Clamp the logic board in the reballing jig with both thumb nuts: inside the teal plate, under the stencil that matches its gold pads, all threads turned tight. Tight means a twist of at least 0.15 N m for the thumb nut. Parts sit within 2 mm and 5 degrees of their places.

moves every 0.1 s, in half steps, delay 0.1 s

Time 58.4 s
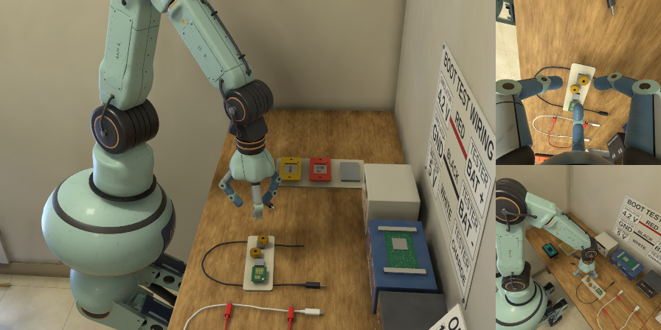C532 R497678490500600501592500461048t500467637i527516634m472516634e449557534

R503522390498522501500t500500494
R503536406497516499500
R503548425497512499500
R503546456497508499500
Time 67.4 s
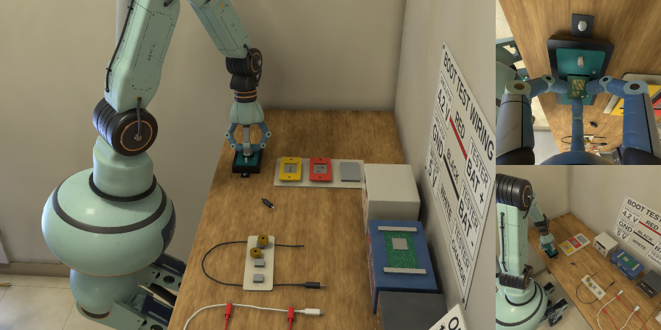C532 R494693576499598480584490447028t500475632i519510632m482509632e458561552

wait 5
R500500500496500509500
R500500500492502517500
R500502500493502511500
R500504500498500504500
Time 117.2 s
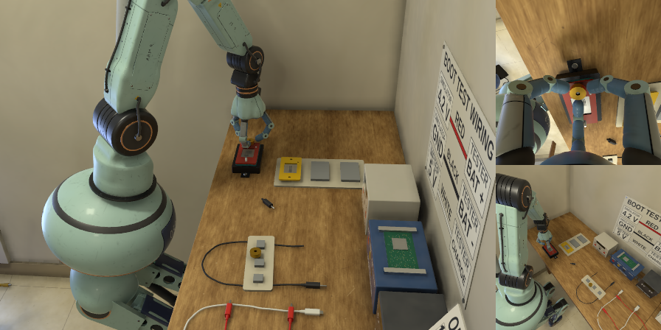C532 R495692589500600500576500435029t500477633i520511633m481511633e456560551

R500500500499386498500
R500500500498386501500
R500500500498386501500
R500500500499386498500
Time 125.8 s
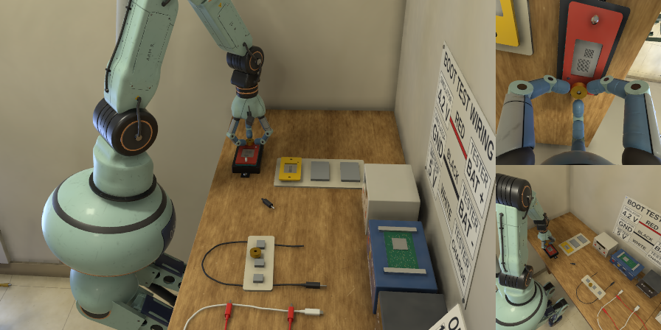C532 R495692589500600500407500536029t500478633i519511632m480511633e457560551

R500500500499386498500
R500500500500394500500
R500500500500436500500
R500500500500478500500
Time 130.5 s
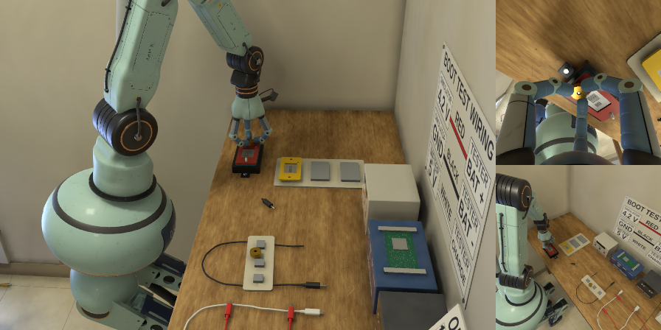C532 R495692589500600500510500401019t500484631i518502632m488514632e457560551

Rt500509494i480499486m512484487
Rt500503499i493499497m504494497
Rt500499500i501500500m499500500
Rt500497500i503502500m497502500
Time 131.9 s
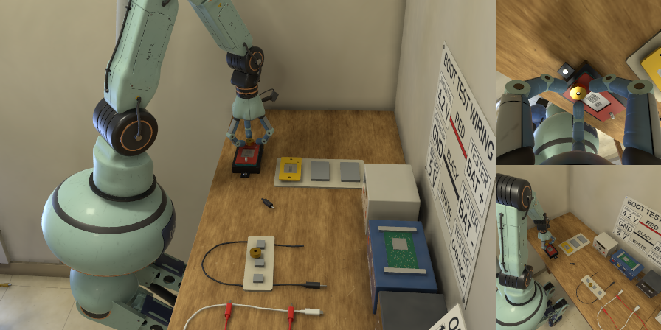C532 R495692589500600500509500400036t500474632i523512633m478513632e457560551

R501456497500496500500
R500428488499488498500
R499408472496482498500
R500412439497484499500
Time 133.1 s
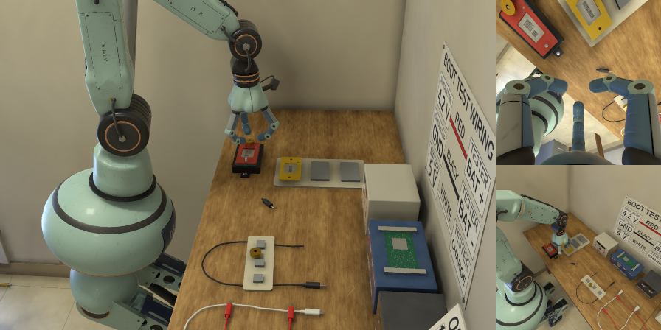C532 R496664542500600500522500402036t500474632i523513633m478513632e423554539

R502502370
R502506367498500501500
R501510368500498500500
R500520371499496498500
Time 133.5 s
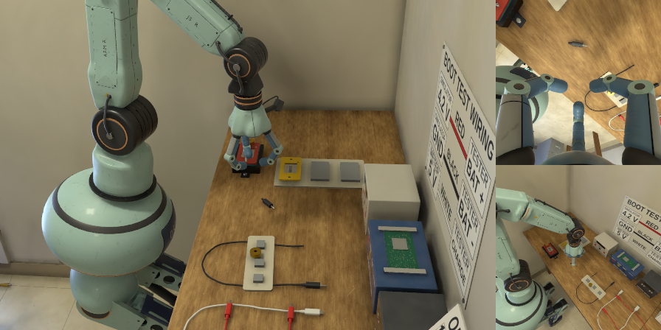C532 R496665514500600501522501402036t500474632i523513633m478513632e431554544

R500532375497494499500
R502558388496490500500
R502580409496486500500
R499586442496486500500
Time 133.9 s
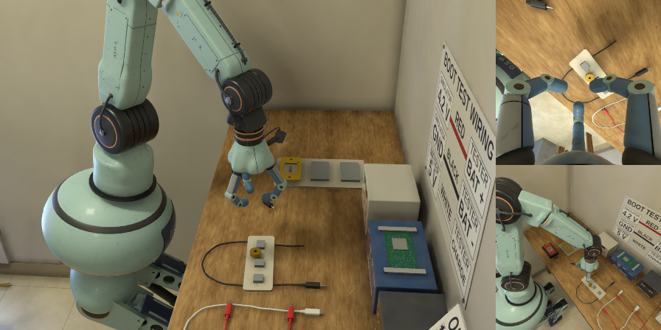C532 R497672488501600502527502404036t500474632i523513633m478513632e447557535

R498580471496488500500
R500558488496492500500
R500534496
R499516498
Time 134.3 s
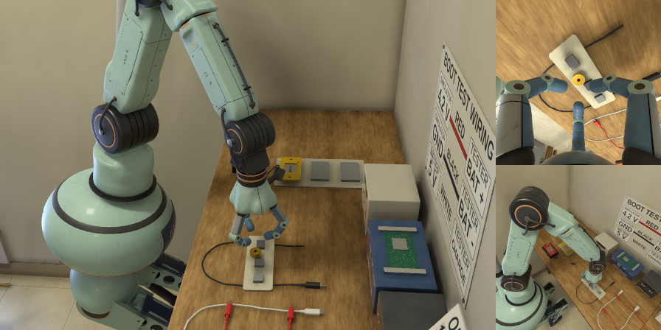C532 R497688479500600501535501406036t500474632i523513633m478513632e458562524

hold
hold
hold
R501518502500502500500
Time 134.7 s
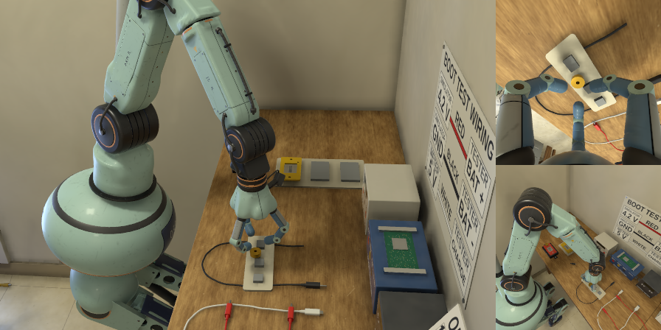C532 R497690479500600500535500406036t500474632i523513633m478513632e459562523

R501534502
R500534500
R500526500
R500514500
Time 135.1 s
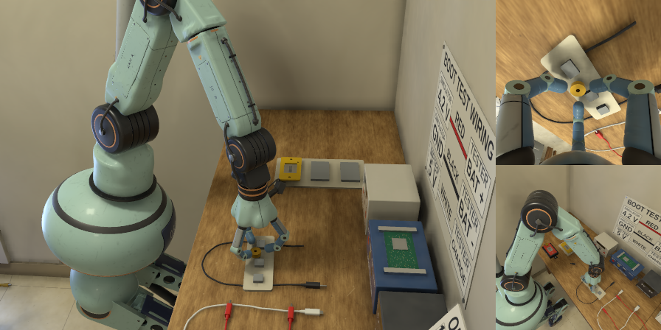C532 R497696479500600500534500406036t500474632i523513633m478513632e462564520

R500504500
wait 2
Rt500506500i495497500m505497500
Rt500512500i490494500m510494500
Ri490494500m510494500
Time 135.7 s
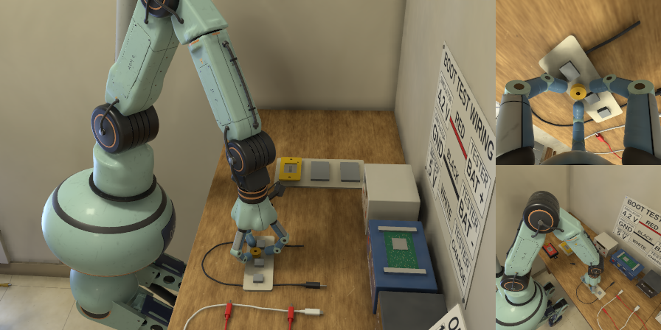C532 R497698479500600500534500406034t500475632i522513633m478513632e463565519

Rt500499500i498499499m501499499
Rt500499498i498499497m502498497
R500502500
R500500500t500503499i495498498m505497498
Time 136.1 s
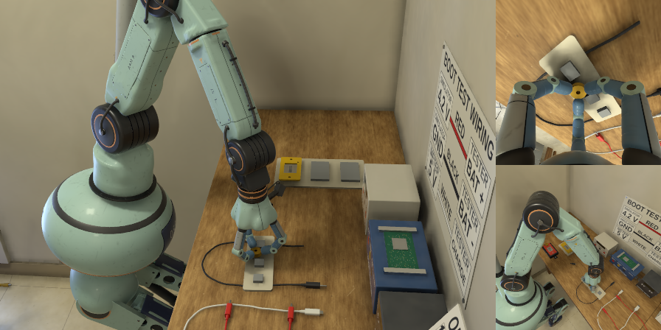C532 R497697479500600500534500406021t500481632i516509632m484509632e463565519

R500492500i496498499
R500486500
R500482500t500503499i496498498m504498498
R500484500t500504498i495497497m505498497
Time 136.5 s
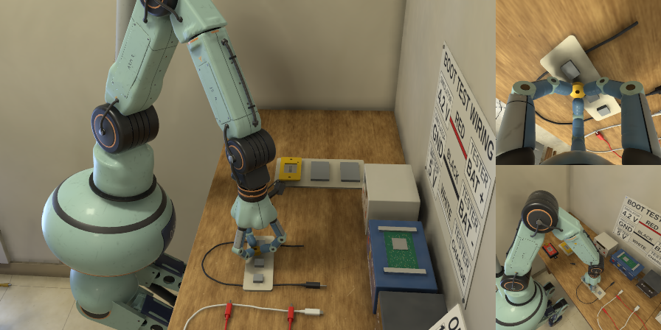C532 R497696479500600500534500406019t500482632i515508632m485508632e462564520

R500490500t500504497i494497496m506497496
Rt500505497i494496496
hold
hold
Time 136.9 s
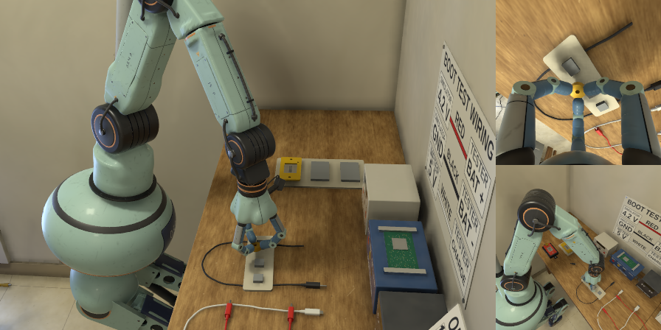C532 R497694479500600500534500406019t500482632i515508632m485508632e461563521

R499478506500486500500
R499456517500468500500
R497450542498446501500
R498456562498430501500t500506496i492496495m507496495
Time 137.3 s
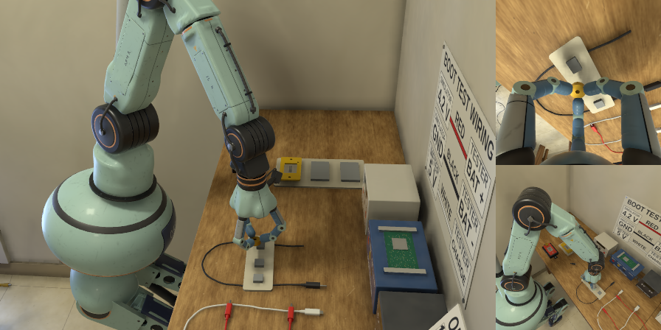C532 R497689481500600500545500411018t500482632i515508632m485508632e457561525

R498470572498422501500i491495494m509495494
R496482573498420501500t500507495i490494493m510495493
R497490570498420501500
R496494566498420501500
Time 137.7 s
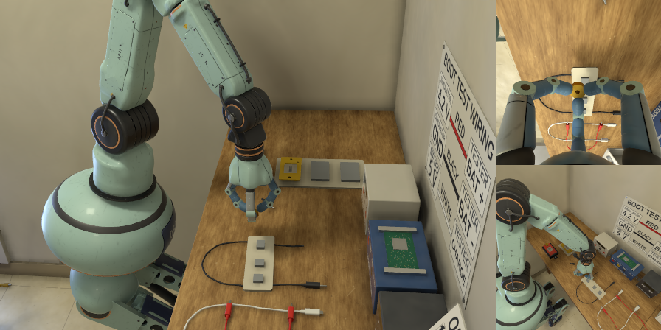C532 R496682496501600498587499450018t500482632i515508632m485508632e448557535

R498498565498418501500
R497498563498418501500
R496498561498420501500
R497500560498420501500
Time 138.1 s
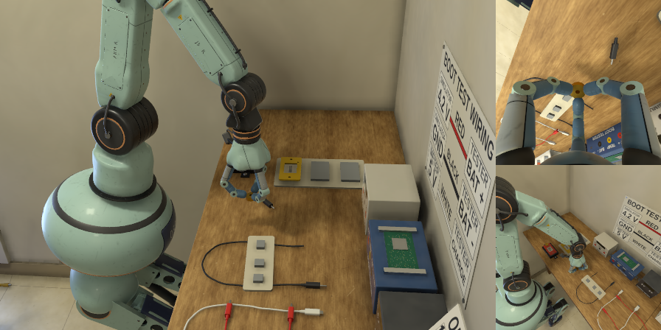C532 R495681510502600496599499510018t500482632i515508632m485508632e441555540

R497500560497418502500
R496500559497420502500
R497500560497420502500
R497500560495420503500
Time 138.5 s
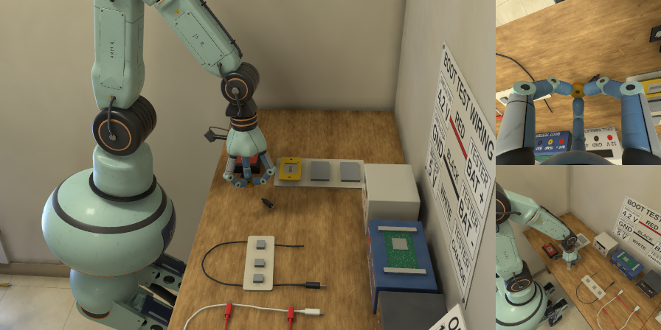C532 R494681523503600495574501567018t500482632i515508632m485508632e435554541

R496500561496420505500
R497500563496420505500
R498500565496420505500
R497502568496420505500
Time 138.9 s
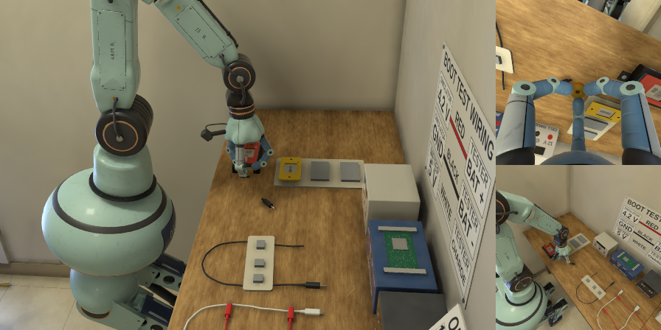C532 R494681537504600493521506598018t500482632i515508632m485508632e432554539

R496502573496420505500
R496504580496420505500
R496510585496424505500
R496516585496430505500
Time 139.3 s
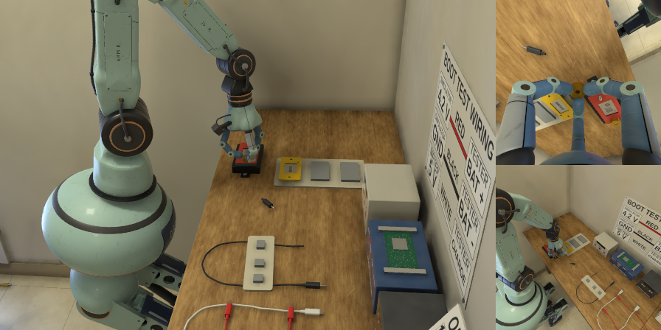C532 R493681553505599491460510591018t500482632i515509632m485508632e435554537

R498524565499454503500
R498528539501478502500
R499520517
Rt500506496i492495494m508495494
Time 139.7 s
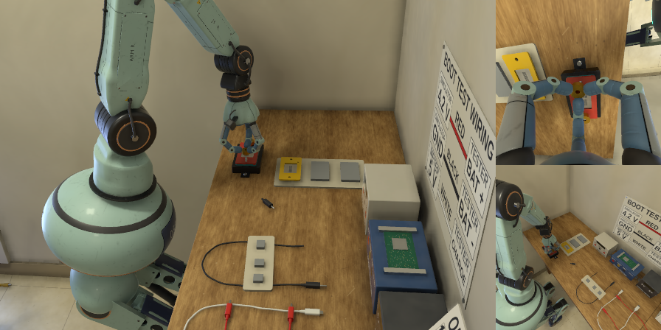C532 R492687567506599490429511569018t500482632i515508632m485508632e445556541

Rt500505497i494496496m506496496
hold
R500500500
hold
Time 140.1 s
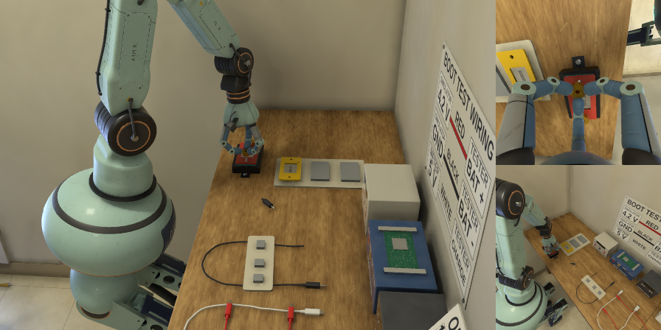C532 R492687568506599491429510570018t500482632i515508632m485508632e445556541

hold
R499504498
R499508498
R499506498
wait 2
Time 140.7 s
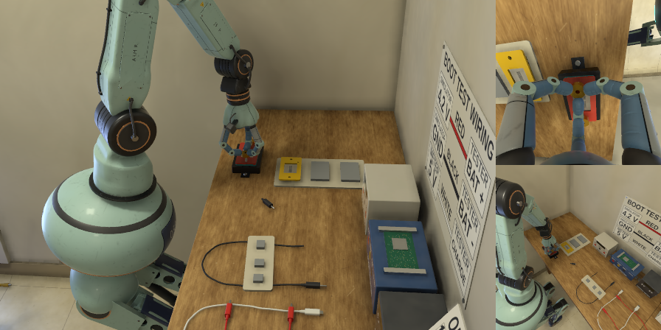C532 R492688567506599491429510570018t500482632i515508632m485508632e445556542

R500502500
R500504500
R500506500
R500508500
hold
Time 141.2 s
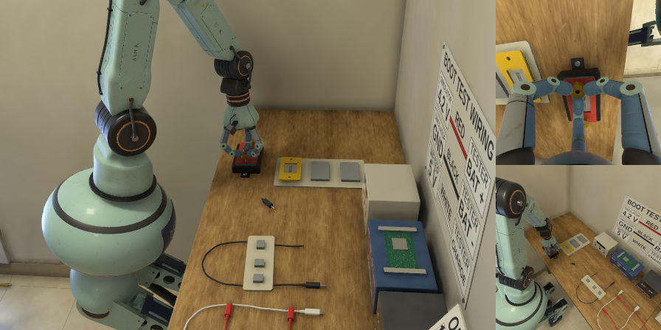C532 R492689567506599491429510570018t500482632i515508632m485508632e446556542

R502502499
hold
hold
hold
R500504500
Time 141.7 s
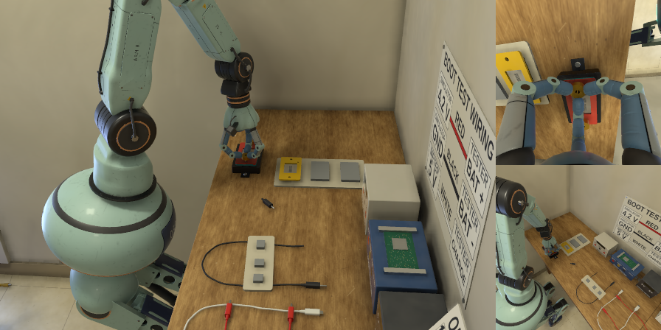C532 R492690567506599491429510570018t500482632i515508632m485508632e447557543

R500508500
R500506500
R500506500i493495495m507495495
Rt500506496i492494494m508495494
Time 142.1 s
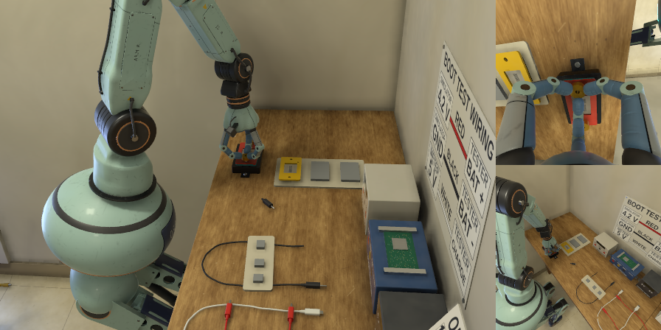C532 R492691567506599491429511570019t500482632i515508632m485508632e448557543

Rt500507496i491494494m509494494
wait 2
Rt500504498i495497497m505497497
Rt500500499i499500500m501500500
Rt500498500i502501500m498501500
Rt500495500i504502500m496502500
hold
Rt500497500
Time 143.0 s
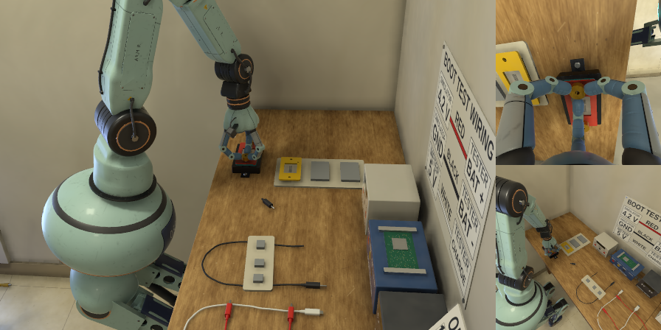C532 R492691567506599491429511570024t500479632i517509631m483509631e448557543

Ri502502501m498502501
Rt500500501
Ri502501501m498501501
Rt500500501
R500500500501492502500
R500500500501478502500
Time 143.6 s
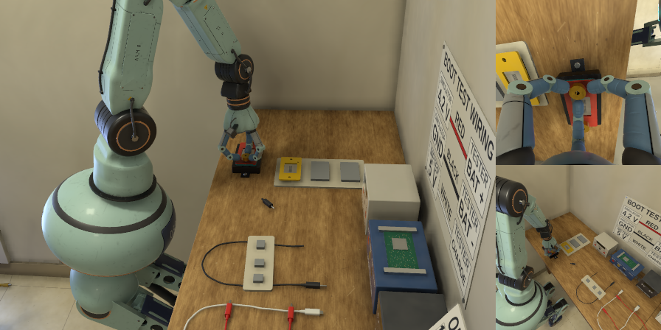C532 R492691567506599491428510569030t500477633i520511632m480511632e448557543

R502500499501468502500
R502500499500466504500
R500500500500466504500
R499500498502466503500
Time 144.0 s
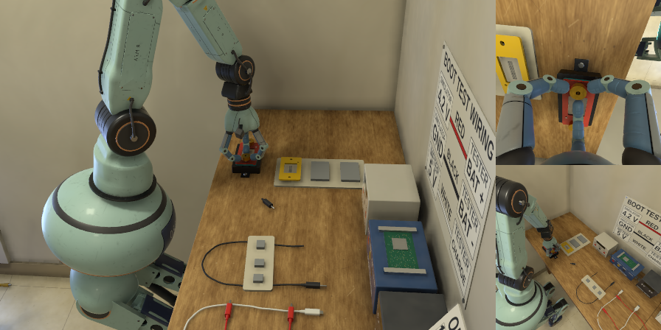C532 R492691567505600494414508551030t500477633i520511632m480511632e448557543

R499500498502466503500
R502498499501466502500
R502498499501466502500
R499500498502466503500
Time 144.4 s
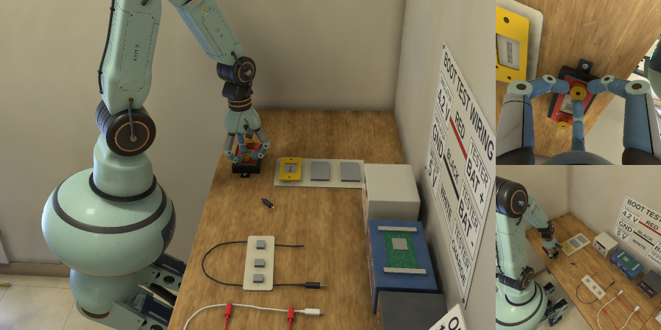C532 R492691567504600496404505526030t500477633i520511632m480511632e448557543

R500500500502468503500
R502500499501468502500
R500500500501466502500
R500500500502466503500
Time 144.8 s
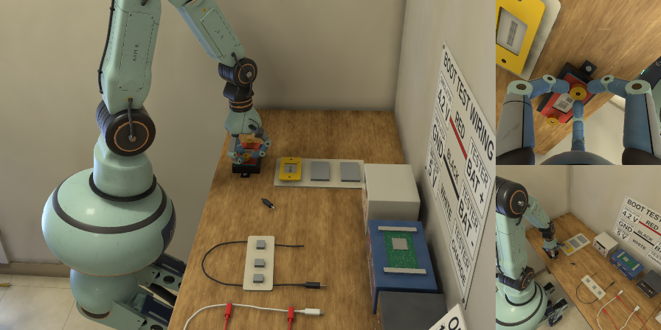C532 R492691567503600498400503501030t500477633i520511632m480511632e447557542

R502500499500466504500
R501500497500466504500
R499500498501474502500
hold
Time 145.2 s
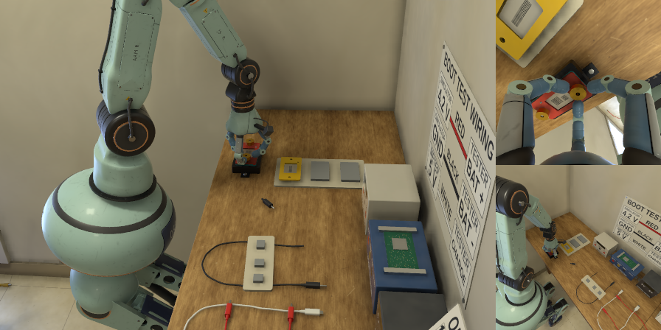C532 R492691567500600500403500476030t500477633i520511632m480511632e448557542

R498500501500498500500
R500500500
hold
Rt500505500i491495500m509495500
hold
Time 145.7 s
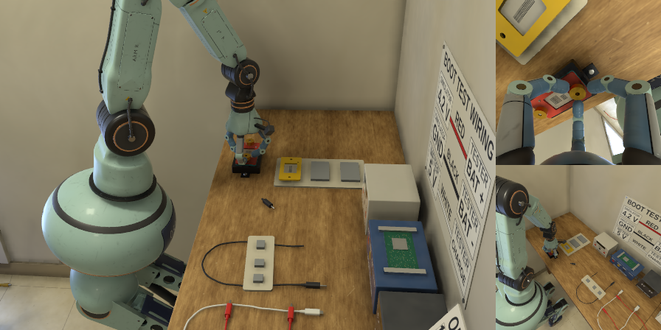C532 R492691567500600500404500473030t500477633i520511632m480511633e448557542

R500500500500504500500t500505500i496498500m505498500
R500500500500506500500t500504500m500501499
R500502500500514500500t500501498i496499497m505498496
R500502500500528500500t500503497i492496495m508495495
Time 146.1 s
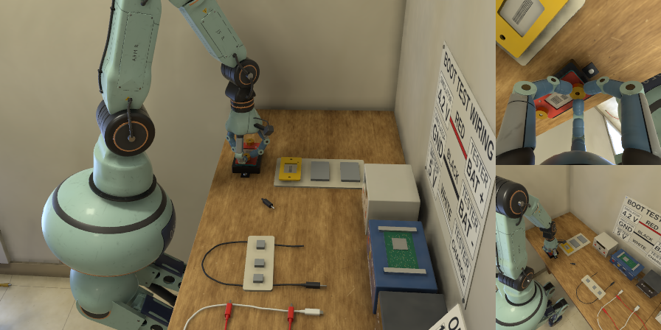C532 R492691567500600500403500477021t500482633i516508633m484510633e448557542

R500500500501554502500
R500500500501584502500
R502500499500606500500
R502500499500612500500t500504498i492497496m509494495
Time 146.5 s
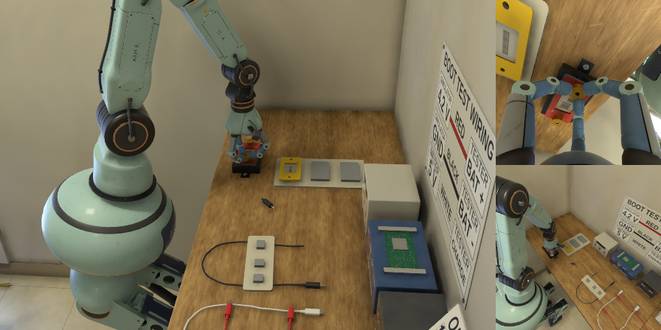C532 R492691567500600500404500527019t500482632i514507632m485509633e448557542

R502500499500612500500i491496495m510493494
R502500499500612500500t500504497i490496494m510493493
R502500499502614499500
R502500499503612501500
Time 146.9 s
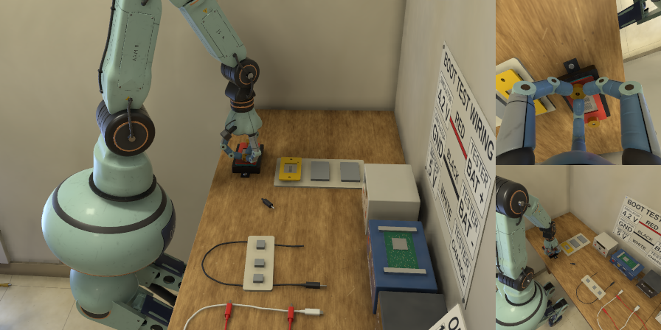C532 R492691567500600500458500591019t500482632i514508632m485510633e448557542

R502500499501610502500t500504498
R502500496500612500500m510492493
R502500496502612499500
R501502497503612501500t500503498i489496494
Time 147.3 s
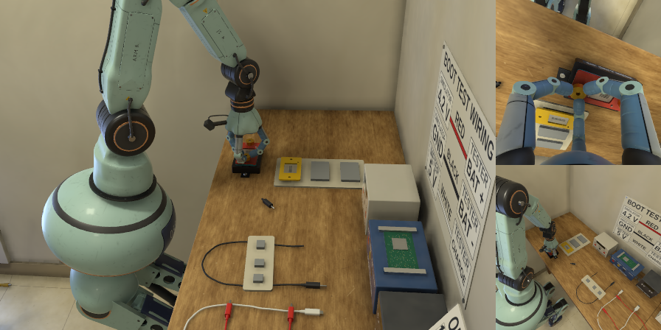C532 R492691567500600500540500592019t500483631i515508633m485510633e448557542

R501502497501614502500
R501502497500612500500
R500502496500612500500i488497493
R500502496503612501500m509492493
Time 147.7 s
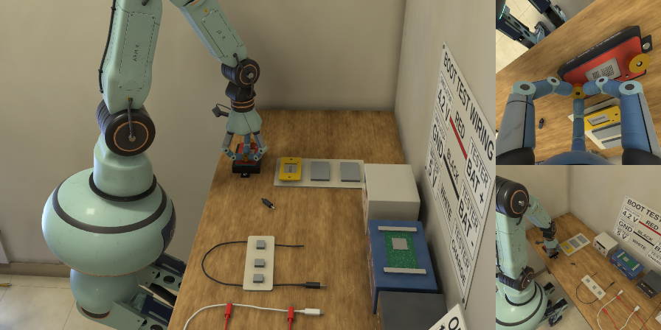C532 R492691567500600500596500529019t500482631i515507633m485509633e448557543

R500502496503612501500
R498500497500612500500
R498502497500612500500
R498502497501612502500
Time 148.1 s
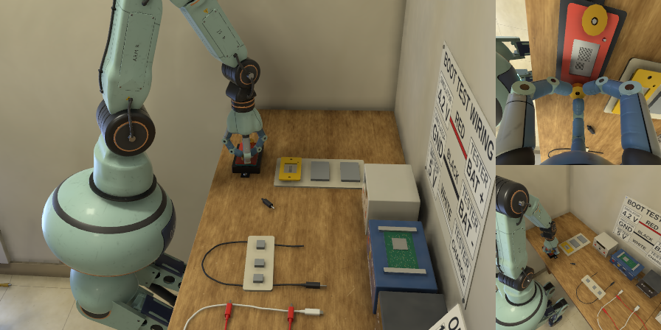C532 R492691567500600500585500447019t500482631i515508632m485509633e448557543

R498500497501612502500
R496502498500614500500
R496502498500612500500
R497502499500612500500
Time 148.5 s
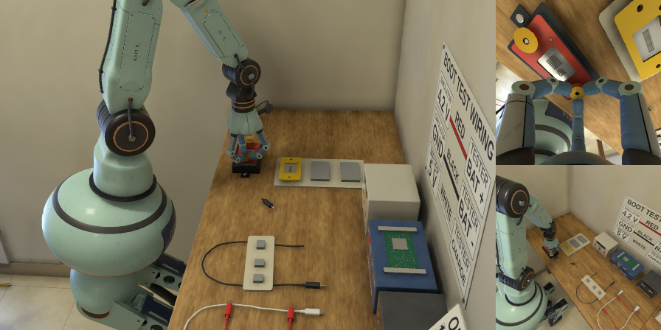C532 R492691567500600500515500401019t500481632i514507632m485508633e448557543

R497502499500612500500
R497502499502610499500
R498500501500588500500
R498500501500540500500
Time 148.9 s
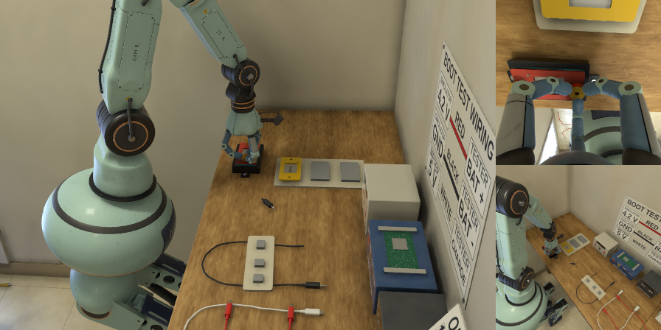C532 R492691567500600500437500423019t500481632i514507632m485508633e448557542

R500502500500510500500
hold
hold
R498500501500496500500t500502499i495498497m505497497
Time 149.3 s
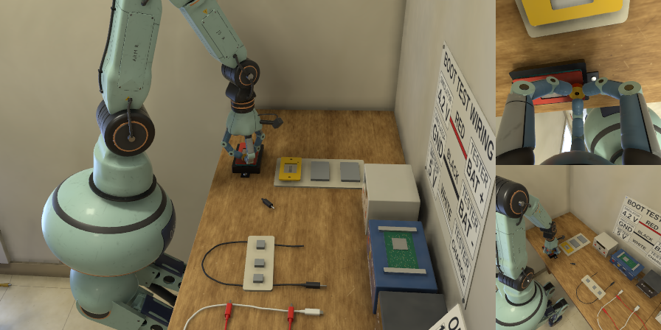C532 R492691567500600500429500430019t500481632i514508632m484508633e448557542

R498500501500492500500t500499500i500499500m501500500
R500502500500484500500t500498500i502501500m498501500
R501502502500468500500t500496500i504503500m496502500
R501500502498434501500t500496500
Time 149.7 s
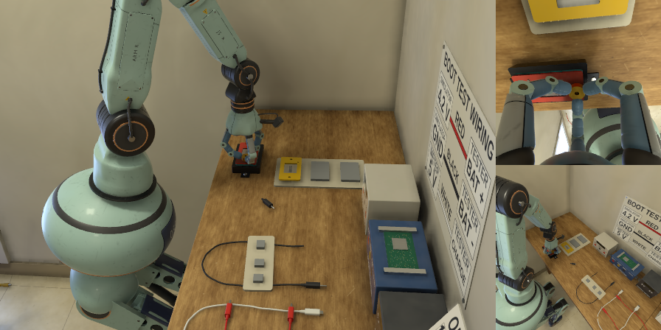C532 R492691567500600501436500423021t500480632i515508632m483508633e448557542

R500500500497402499500
R500500500499388498500t500500501i503502500m498502500
R500500500500388500500
R500500500500388500500m500502499
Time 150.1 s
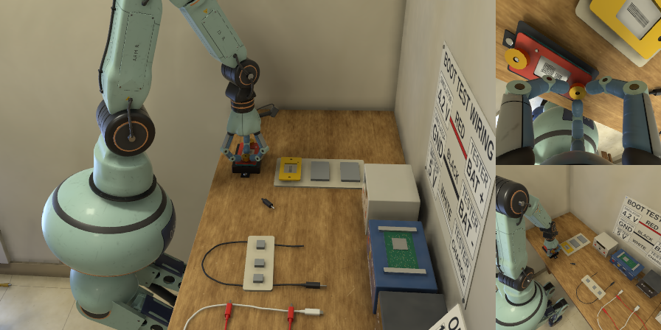C532 R492691567500600500515500401029t500477632i519511632m480510633e448557543

R500500500500386500500m500501500
R500500500500386500500
R500500500497388499500
R500500500497386499500
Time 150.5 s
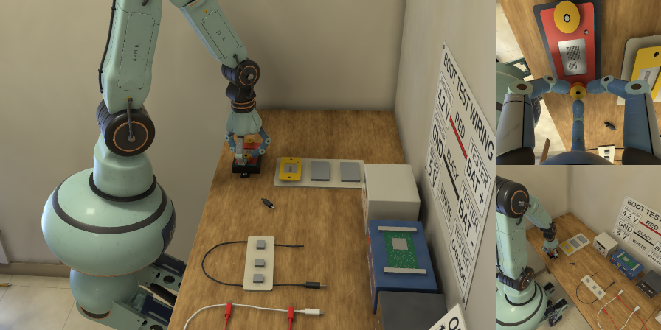C532 R492691567500600500579500439030t500477633i520511632m480511633e448557542

R500500500500388500500
R500500500500388500500
R500500500498386501500
R500500500498386501500
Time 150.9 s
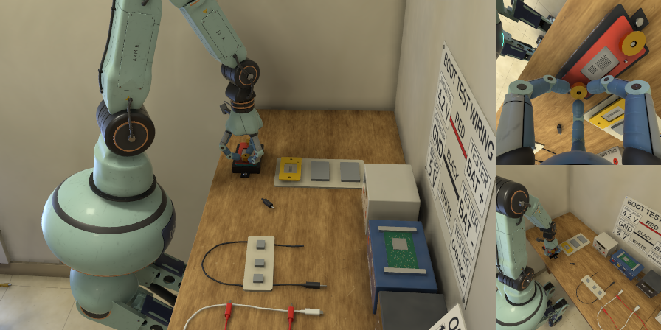C532 R492691567500600500598500520030t500477633i520511632m480511633e448557542

R500500500500386500500
R500500500500388500500
R500500500499386498500
R500500500499386498500
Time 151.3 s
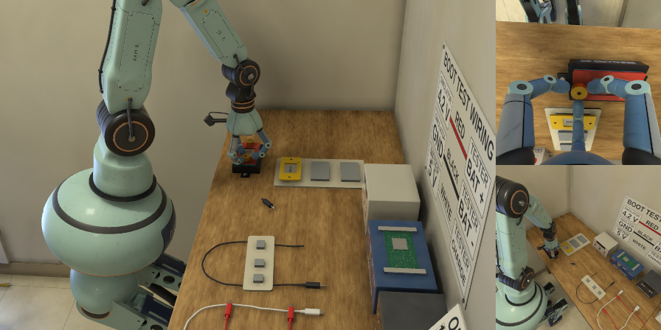C532 R492691567500600500548500588030t500477633i520511632m480511633e448557542

R500500500497386499500
R500500500498386501500
R500500500500386500500
R500500500500386500500
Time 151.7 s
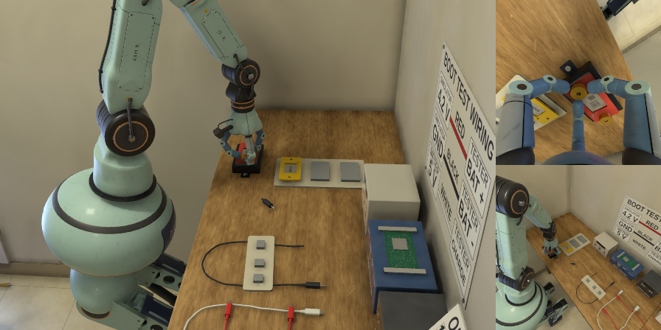C532 R492691567500600500463500593030t500477633i520511632m480511633e448557543

R499500498499388498500
R500500500499388498500
R500500500497388499500
R500500500498388501500
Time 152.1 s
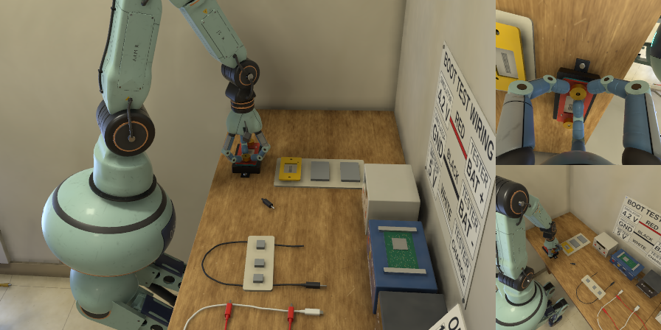C532 R492691567500600500405500532030t500477633i520511632m480511633e448557542

R500500500500396500500
R500500500500434500500
R500500500500476500500
hold
